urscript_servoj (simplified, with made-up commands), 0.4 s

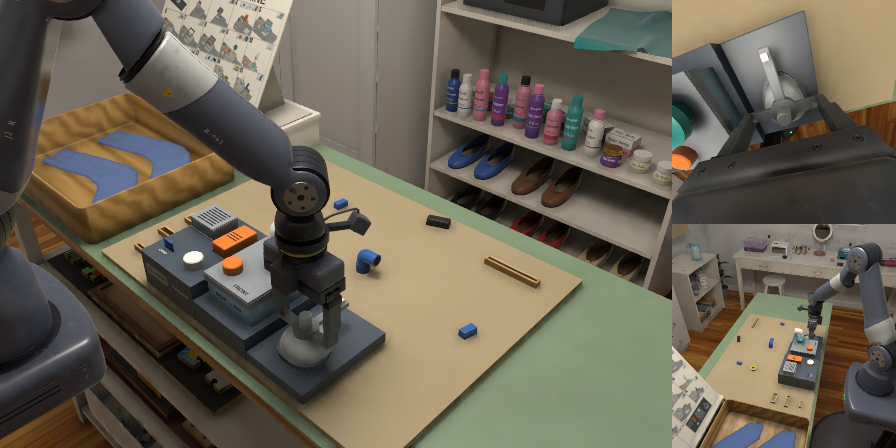R joints 40 39 97 0 44 -40, 381 -266 90, 0 0 -100, 1 -100 0, 89. Torso joints 538. Base. Camera -69 -800 716, 58 60 -56, 71 -70 -2
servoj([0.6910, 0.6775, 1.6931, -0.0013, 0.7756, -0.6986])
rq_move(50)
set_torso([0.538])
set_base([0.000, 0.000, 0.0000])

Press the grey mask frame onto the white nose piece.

servoj([0.6912, 0.6751, 1.6929, -0.0013, 0.7789, -0.7054])
rq_move(15)
set_base([0.000, 0.000, -0.0001])
